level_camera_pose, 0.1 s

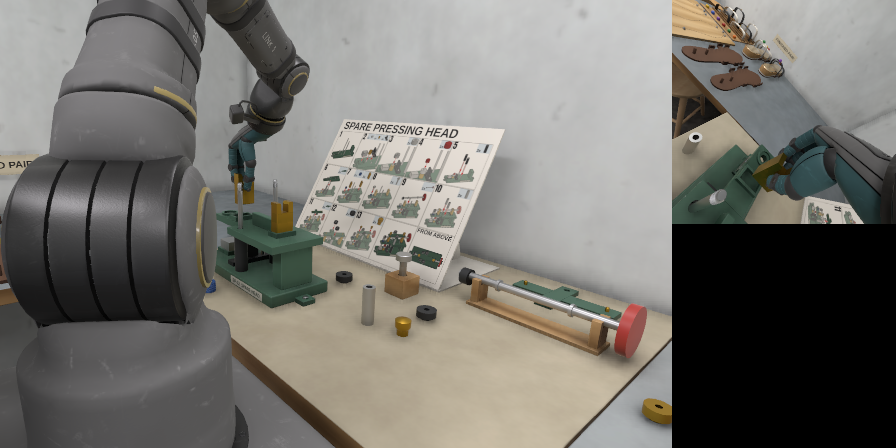R -159 139 796, 0 100 1, -64 -1 77, 11, tips 13 28 105, 18 52 106, 3 52 105. Base. Camera 1117, 1 25 97, 100 -3 0
R460535449500600501436499577011t500500500i500500500m500500500 B500500500

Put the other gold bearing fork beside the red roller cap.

R459538448500600500436500577000t500515495i499492497m500493497
